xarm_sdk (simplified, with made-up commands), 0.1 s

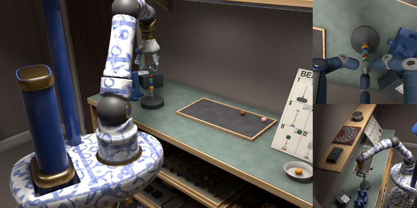R 366 387 174, 0 0 -100, -6 100 0, 24, tips 0 -20 132, 17 10 132, -17 10 133. Base. Camera -231 -987 694, 37 83 -42, 90 -43 -5
arm.set_servo_cartesian([365.8, 387.0, 174.5, 179.8, 0.1, -176.3])
arm.set_gripper_position(145)
arm.move_thumb(0.0, -19.9, 132.2)
arm.move_index(17.4, 10.3, 132.2)
arm.move_middle(-17.4, 10.5, 132.9)
base.move(0.0, 0.0, 0.0)

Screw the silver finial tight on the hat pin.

arm.set_servo_cartesian([365.6, 387.2, 174.4, 179.8, 0.1, -149.8])
arm.set_gripper_position(144)
arm.move_thumb(0.0, -19.5, 132.2)
arm.move_index(17.5, 10.3, 132.1)
arm.move_middle(-17.3, 11.1, 132.9)
